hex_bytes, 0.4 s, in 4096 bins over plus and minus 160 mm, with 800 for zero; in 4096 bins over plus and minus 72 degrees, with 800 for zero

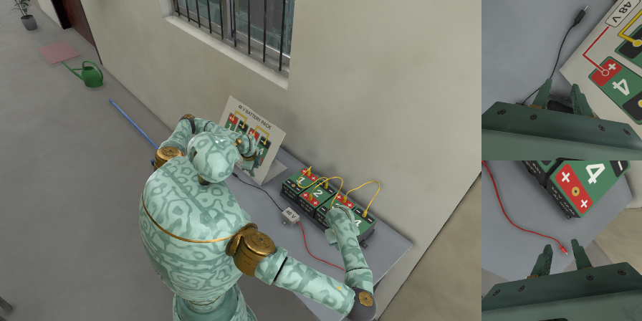R 363 1127 676, 27 96 9, 95 -28 15, 38. L 34 1129 1080, 18 97 19, 38 -25 89, 38. Base. Camera 1265, -2 70 71, 100 3 0

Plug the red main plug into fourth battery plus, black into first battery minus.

62483A95686D5E1686A88BA88F393586C9AF982A88800800800
